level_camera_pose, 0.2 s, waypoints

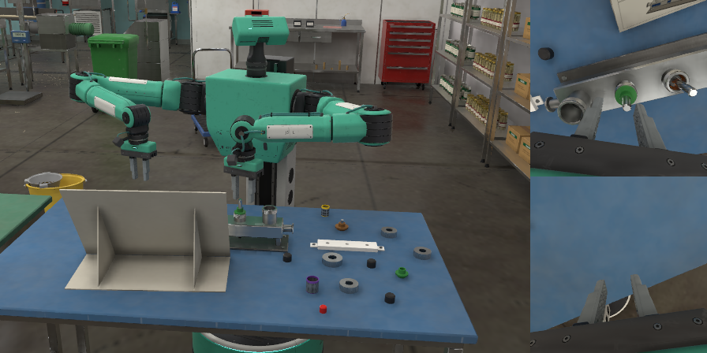R -410 663 1793, 1 100 0, -93 1 36, 33. L -53 639 1566, 0 100 0, -87 0 49, 42. Base. Camera 1634, 1 34 94, 100 -2 0
R398666698501600500407501536033 L487660641500600500413500549042 B500500500

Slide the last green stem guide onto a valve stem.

R398666698500600500407501536033 L497656637500600500410501544042
